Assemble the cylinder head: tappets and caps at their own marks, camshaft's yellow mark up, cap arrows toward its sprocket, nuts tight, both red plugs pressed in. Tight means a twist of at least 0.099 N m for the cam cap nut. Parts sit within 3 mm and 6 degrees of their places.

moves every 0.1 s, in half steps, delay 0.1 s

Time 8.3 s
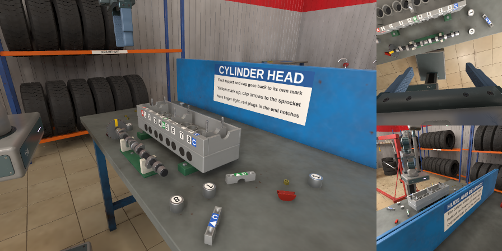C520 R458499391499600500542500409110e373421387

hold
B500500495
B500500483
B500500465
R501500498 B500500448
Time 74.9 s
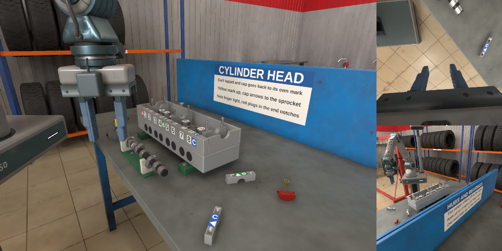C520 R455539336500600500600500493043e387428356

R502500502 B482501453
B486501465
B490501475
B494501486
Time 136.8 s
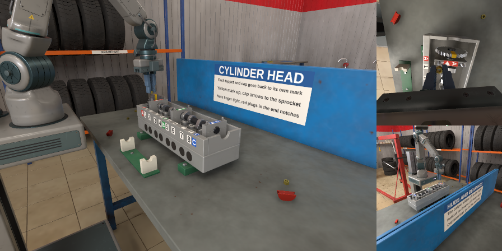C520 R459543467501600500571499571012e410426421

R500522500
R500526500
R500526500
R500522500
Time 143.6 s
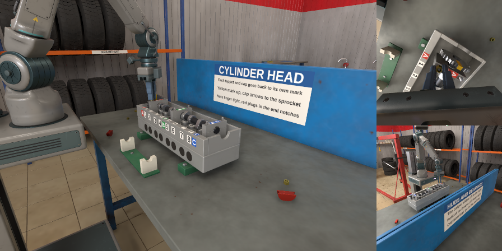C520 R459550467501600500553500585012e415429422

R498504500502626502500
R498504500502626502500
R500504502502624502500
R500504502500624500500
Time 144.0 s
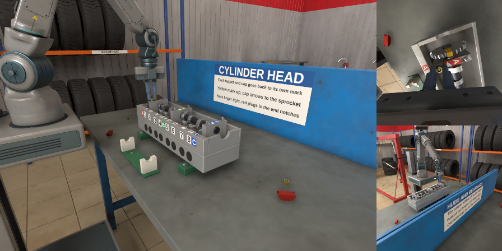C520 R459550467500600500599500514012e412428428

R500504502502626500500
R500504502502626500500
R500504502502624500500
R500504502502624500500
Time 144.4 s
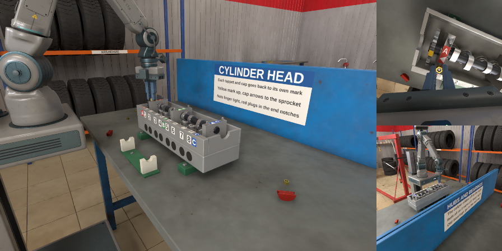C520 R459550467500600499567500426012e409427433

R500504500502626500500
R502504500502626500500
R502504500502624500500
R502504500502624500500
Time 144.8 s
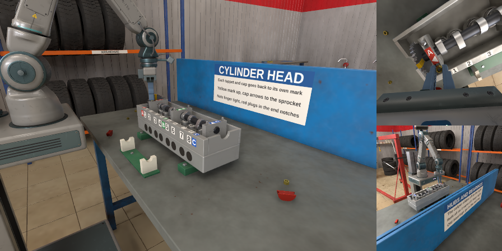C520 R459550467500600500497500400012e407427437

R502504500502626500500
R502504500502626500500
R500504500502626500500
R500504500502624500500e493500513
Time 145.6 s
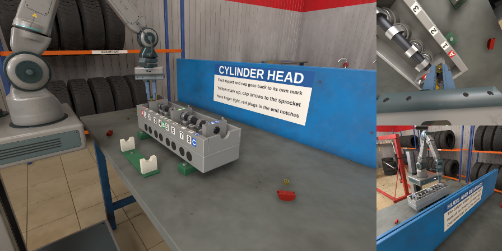C520 R459550467500600501402500521012e403427444

R500504498500576500500
R498504500500534500500
hold
hold
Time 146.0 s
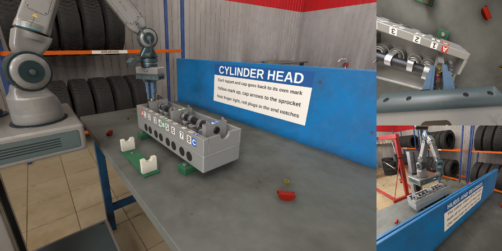C520 R459550467501600500415500552012e402427446

R498504498500502500510
R498504498500502500507
hold
hold
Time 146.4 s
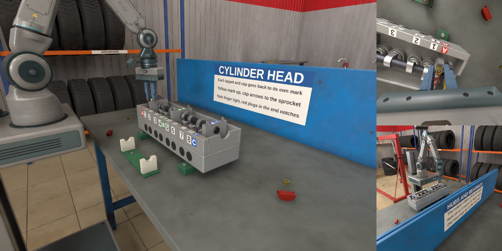C520 R459550467500600500415500552019e402427446

R502498500500492500500
R502494500500452500500
R502488498500408500500
R500488498500384500500
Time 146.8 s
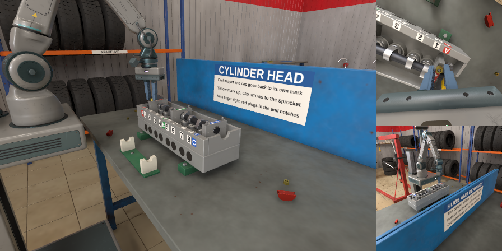C520 R460549467500600500401500511019e403427444

R500492498500380500500
R500498500498380500500
R500500500498378500500
R500500500500378500500
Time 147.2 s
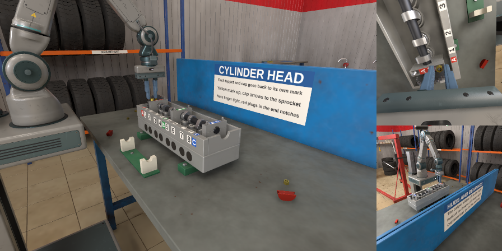C520 R459548467500600500428500431019e404426440

R500500500500378500500
R500500500500378500500
R500500500498380500500
R500500500498380500500
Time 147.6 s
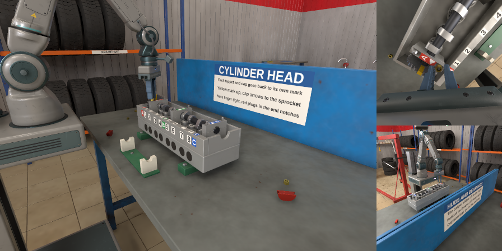C520 R459548467500600500495500400019e406426437

R500500500500378500500
R500500500500378500500e513502476
R500500498500380500500
R500500498498380500500
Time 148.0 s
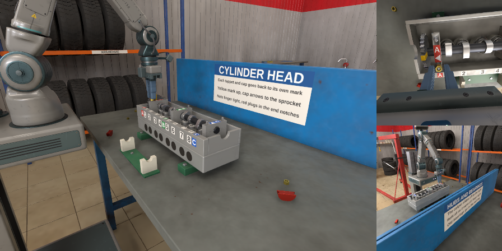C520 R460548466499600500580500440019e408427432

R500500500498378500500
R500500500500378500500
R500500500500378500500
R500500500500380500500
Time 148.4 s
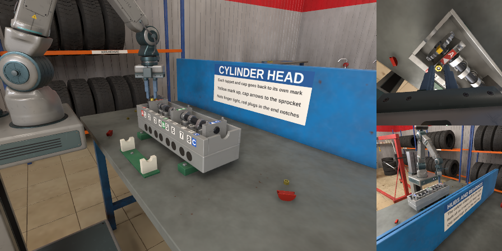C520 R460548467500600500599500513019e410427429

R500500500498380498500
R500502500498378498500
R498504500500378500500
R500510502500380502500
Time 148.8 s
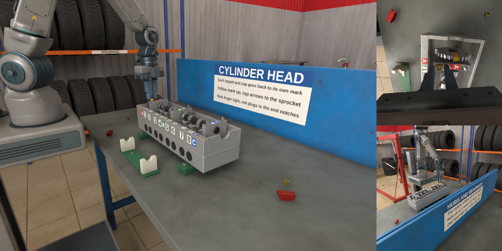C520 R459549467500600500554500584019e413428424

R500512502500388500481e528512471
R500508502500426500500
hold
hold
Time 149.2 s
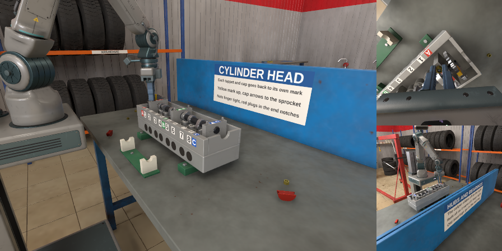C520 R459550467500600500503500600012e417430420

R500502500500508500500
R500502500500548500500
R500502500500594500500
R500502500500618500500
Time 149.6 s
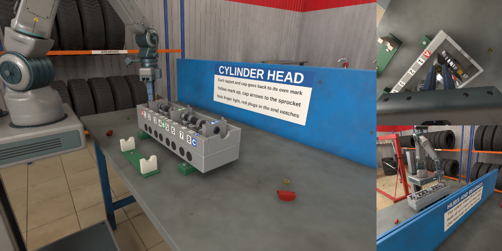C520 R459550467500600500534500594012e415429423

R500502500500624500500
R500502500502624500500
R500502500502624500500
R500502500502622500500
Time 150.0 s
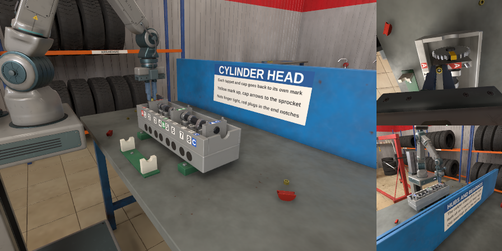C520 R459550467500600500594500534012e412428428

R500502500500622500500
R500502500500624500500
R500502500502624500500
R500502500502622500500
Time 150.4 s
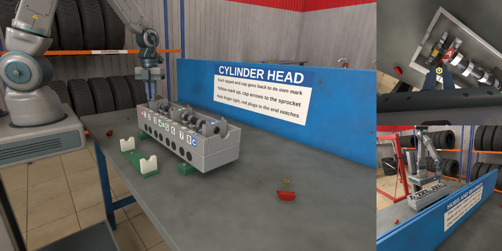C520 R459550467500600499586500450012e410427433

R500502500502622500500
R500502500502624500500
R500502500502624500500
R500502500502624500500
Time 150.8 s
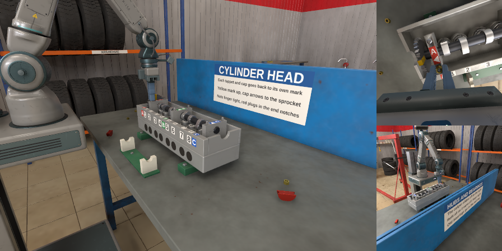C520 R459550467500600500517500402012e407427437

R500502500502622500500
R500502500502622500500
R500502500502624500500
R500502500502624500500
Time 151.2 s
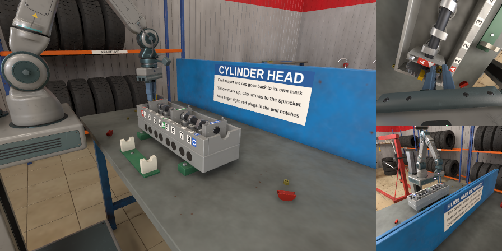C520 R459550467500600500428500431012e405427441

R500502500502624500500
R500502500502622500500
R500502500502622500500
R500502500502624500500e493502515
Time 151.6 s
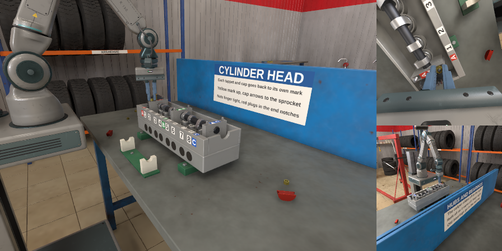C520 R459550467500600500400500500012e403427445

R500502500502616500500
R500502500502574500500
R500502500500530500500
hold
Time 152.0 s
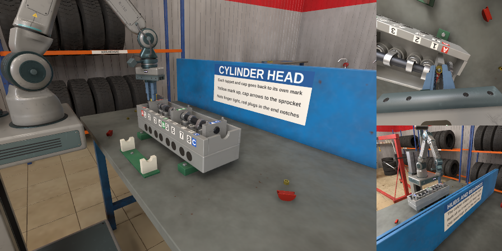C520 R459550467500600500415500552012e402428447

hold
R500502500500502500510
R500502500500500500507
R500500500500492500500
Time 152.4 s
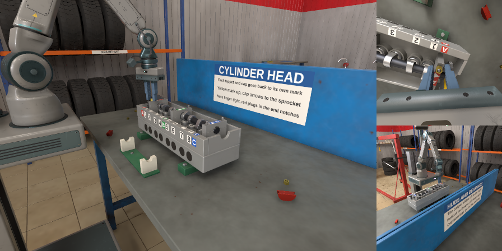C520 R459551467500600500414500552019e402428447

R500494500500452500500
R500490498500408500500
R503490496498384500500
R502492498498380498500
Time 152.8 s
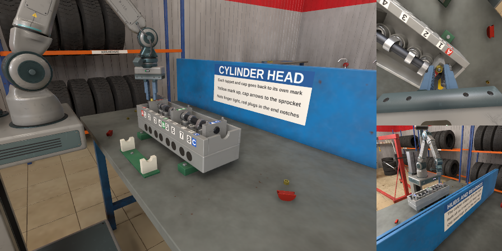C520 R459549467500600500400500501019e403427444

R500496500500378500500
R498498500500378500500
R500500500500378500500
R500500500498380500500
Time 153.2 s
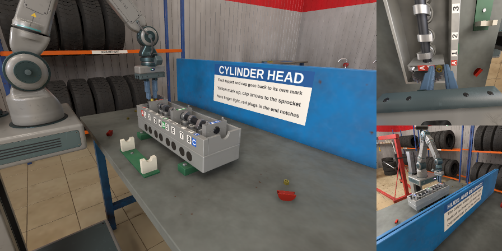C520 R459549467500600500444500417019e404426440

R500500500498380500500
R500500500500378500500
R500500500500378500500
R500500498498378500500
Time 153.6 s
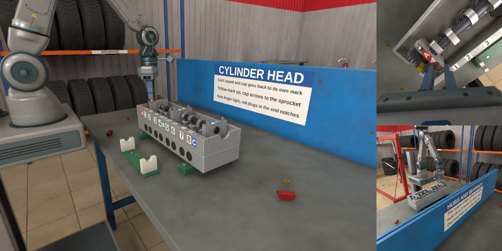C520 R459549467500600500517500401019e406426437

R500500500498378500500
R500500500500380500500
R500500500500380500500
R500500500498378500500
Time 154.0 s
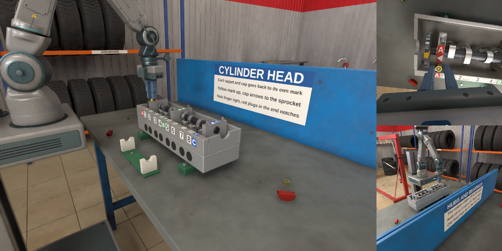C520 R459549467500600500586500449019e408427433

R500500500498378500500
R500500500500380500500
R500500498500380500500e514504472
R500500498500378500500
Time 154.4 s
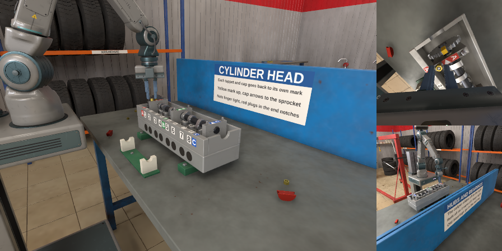C520 R459549467500600500590500544019e410427429

R500502500500378500500
R500504502498378498500
R500510502498380498500
R500512502500388500481
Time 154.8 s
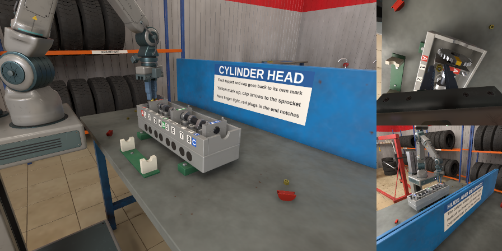C520 R459550467501600499534500594019e414428424

R500508502500428500500
R500502500500472500500
hold
R500502500500508500500
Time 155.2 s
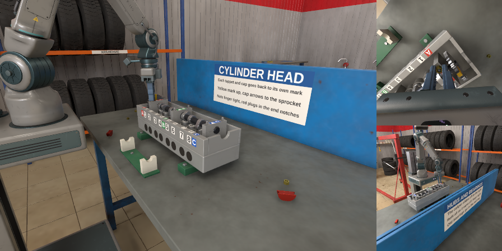C520 R459550467500600500503500600012e416429422

R500502500500548500500
R500502500500594500500
R500502500502620500500
R500502500502624500500
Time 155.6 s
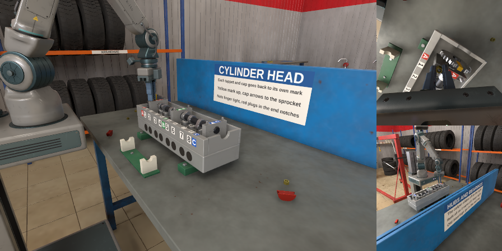C520 R459550467501600500563500578012e413428426

R500502500502624500500
R500502500502624500500
R500502500502624500500
R500502500502622500500
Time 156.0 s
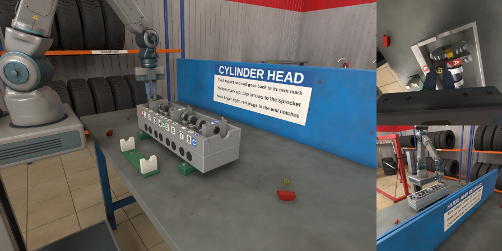C520 R459550467500600499599500513012e411428431

R500502500502622500500
R500502500502624500500
R500502500502624500500
R500502500502624500500
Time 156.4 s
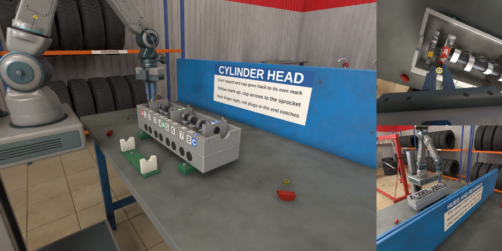C520 R459550467500600499574500433012e408427435

R500502500502624500500
R500502500502624500500
R500502500502622500500
R500502500502622500500
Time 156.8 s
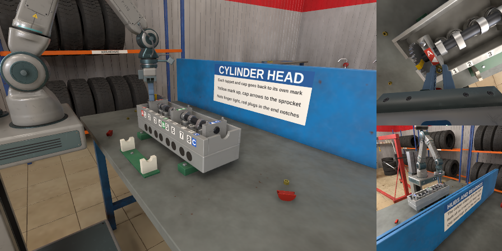C520 R459551467500600500496500400012e406427439

R500502500502624500500
R500502500502624500500
R500502500502624500500
R500502500502624500500
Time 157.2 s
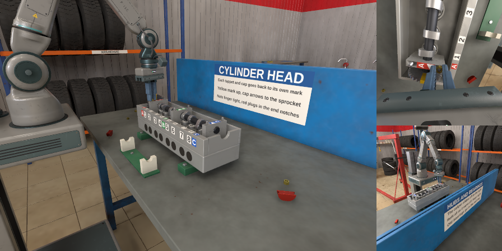C520 R459551467500600500421500439012e404427443

R500504500502624500500
R500504500502622500500
R500504500502622500500
R500504500502616500500
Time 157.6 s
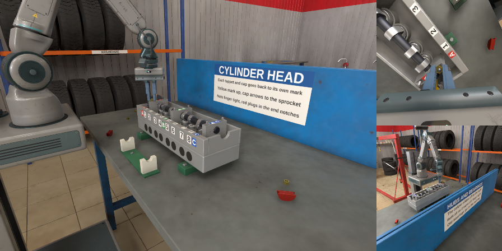C520 R459551467500600500402500521012e402428448

R500504500500576500500
R500504500500530500500
R500504500500506500500
hold
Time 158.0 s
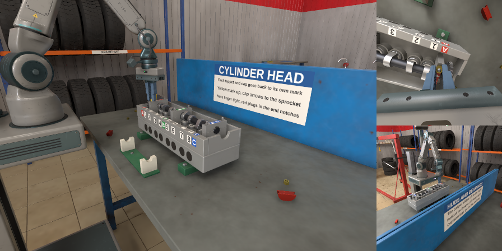C520 R459551467500600500415500552012e401428449

R500502500500500500510
R500502500500500500507
hold
hold
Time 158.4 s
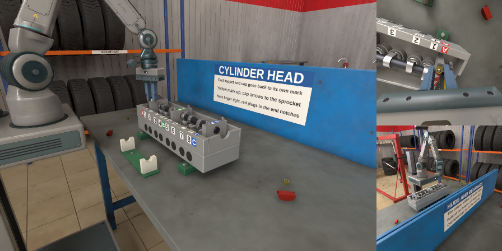C520 R459551467500600500415500552019e401428450

R500500500500492500500
R500494498500452500500
R500488498500408500500
R500488498500384500500
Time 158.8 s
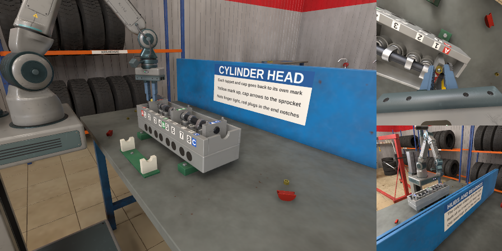C520 R459550467500600500402500522019e401427447

R500494498500380500500
R502498500500380500500
R502498500500378498500
R500500500498378498500
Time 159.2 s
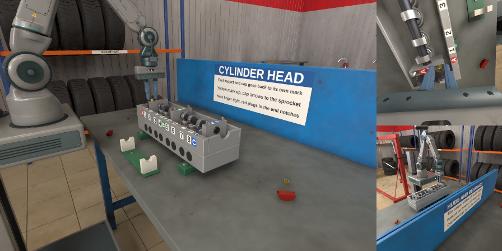C520 R460549467500600501428501431019e403427443

R498500498498378500500
R500500500498380500500
R500500500500380500500
R500500500500378500500
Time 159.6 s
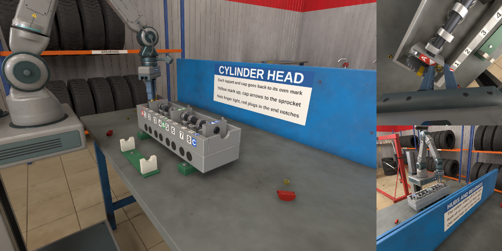C520 R459549467500600500506500400019e405427439

R500500498498378500500
R500500500498378500500
R500500500498380500500
R500500500500380500500e515500477
